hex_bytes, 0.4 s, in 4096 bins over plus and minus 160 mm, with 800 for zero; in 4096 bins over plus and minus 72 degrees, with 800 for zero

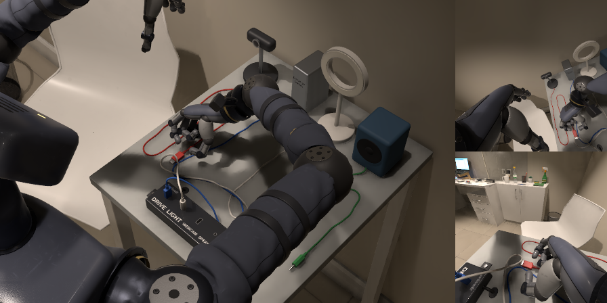R -117 1062 897, -39 83 -40, -72 -1 70, 17, tips 17 25 106, 17 69 108, 7 44 74, -10 40 66, -21 39 59. L -134 753 930, 0 100 0, -43 0 -90, 96, tips 15 12 123, 21 -106 124, 4 -106 125, -13 -107 122, -28 -104 102. Camera 1090, -2 77 64, 100 2 0

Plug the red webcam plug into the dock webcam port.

7DF83D872800800800E1380181C8008007DB7FC7F38007FF80180C8007FE80D7FF800800800800800800000800800800800800800800800800800800800800800800
